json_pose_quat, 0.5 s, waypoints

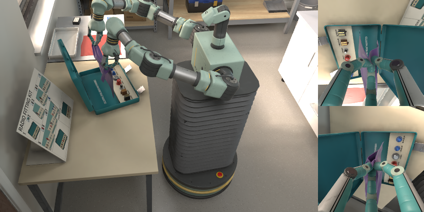R 631 -326 267, 26 6 -96, -93 29 -23, 0, tips 0 -3 147, 9 10 147, -5 5 149. L 575 -95 266, 26 6 -96, 70 68 23, 0, tips 0 8 146, 1 -7 143, -7 -3 147. Base. Camera 562 1130 1259, -14 -67 -73, -98 20 2
{"right": {"position": [0.631, -0.326, 0.267], "rotation": [0.122, -0.592, 0.795, -0.053], "gripper": 0.000, "thumb": [0.000, -0.003, 0.147], "index": [0.009, 0.010, 0.147], "middle": [-0.005, 0.005, 0.149]}, "left": {"position": [0.575, -0.095, 0.266], "rotation": [0.108, 0.393, 0.910, 0.081], "gripper": 0.000, "thumb": [0.000, 0.008, 0.146], "index": [0.001, -0.007, 0.143], "middle": [-0.007, -0.003, 0.147]}, "base": [0.000, 0.000, 0.000]}

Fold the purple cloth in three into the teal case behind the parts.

{"right": {"position": [0.626, -0.325, 0.223], "rotation": [0.128, -0.592, 0.794, -0.058], "gripper": 0.052, "thumb": [0.000, 0.030, 0.120], "index": [-0.027, -0.015, 0.111], "middle": [0.036, -0.021, 0.104]}, "left": {"position": [0.570, -0.096, 0.222], "rotation": [0.110, 0.393, 0.909, 0.085], "gripper": 0.041, "thumb": [0.000, -0.020, 0.125], "index": [-0.026, 0.015, 0.114], "middle": [0.030, 0.017, 0.110]}}
